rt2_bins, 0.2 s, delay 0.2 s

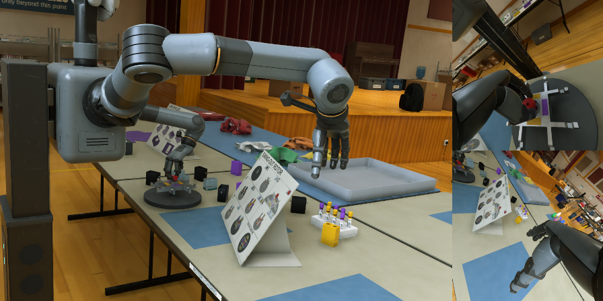R 441 -557 1182, -1 0 -100, 84 54 -1, 96, tips 17 -13 122, 29 106 123, 6 107 125, -18 107 121. L 479 314 904, -2 1 -100, 91 42 -1, 23, tips 17 -27 124, 25 -65 125, 6 -66 125, -13 -42 57. Base. Camera -249 -1249 1425, 51 83 -23, 86 -51 8

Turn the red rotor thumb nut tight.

0 128 128 128 128 128 128 0 128 128 128 128 128 128 128 128 128 128 128 128 128 128 128 128 128 162 194 130 132 129 128 126 128 128 125 129 128 128 129 128 128 128
